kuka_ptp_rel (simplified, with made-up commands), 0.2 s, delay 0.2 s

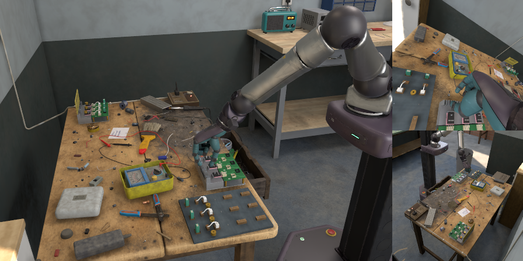R joints -30 56 -47 106 -65 -24 106, 593 -53 103, 3 10 -99, 93 -38 -1, 11, tips 15 28 124, 15 65 125, 6 43 74, -10 40 66, -21 39 59. Torso joints 692. Base. Camera 860 867 714, -22 -86 -46, -97 25 -1

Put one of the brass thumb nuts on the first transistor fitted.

PTP_REL {A1 1.52, A2 2.30, A3 0.98, A4 -4.88, A5 -4.24, A6 -7.60, A7 -8.98}
GRIP(11.6)
